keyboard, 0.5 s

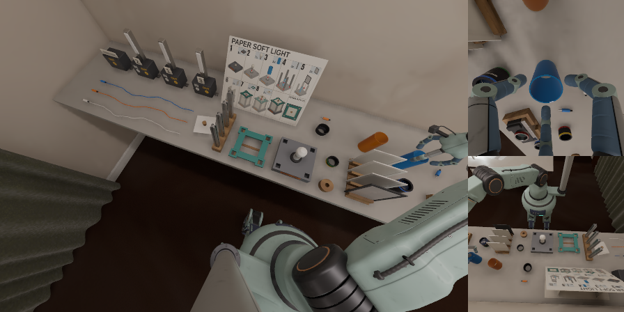R 775 596 231, 0 100 0, 94 0 33, 69, tips 0 -44 146, 37 21 146, -37 21 146. Base. Camera 702, 0 93 36, 100 0 0

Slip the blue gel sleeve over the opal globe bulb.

> f15 x16 thumb 0 9 1 index -6 -3 1 middle 7 -3 0
